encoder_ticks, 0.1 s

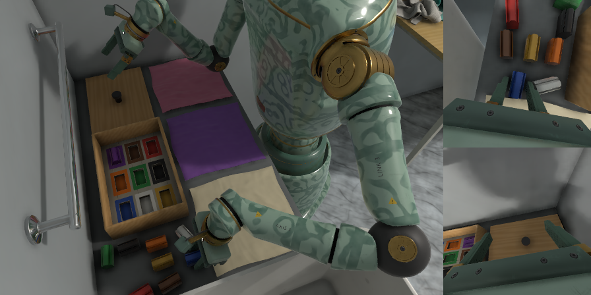R joints 28 3 0 131 143 118 142, 553 -251 177, 76 -1 -65, 0 -100 1, 110. L joints 41 69 -52 118 66 -75 69, 480 343 23, 40 -2 -92, -4 -100 0, 37. Torso joints 227. Base. Camera 503 583 782, -21 -55 -81, -94 35 -1
2363,2084,2050,3540,3670,3393,3663,110,2511,2835,1460,3396,2804,1197,2829,37,227,0,0,2048

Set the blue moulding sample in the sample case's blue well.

2363,2084,2050,3540,3670,3393,3663,110,2511,2834,1460,3394,2805,1197,2827,33,227,0,0,2048
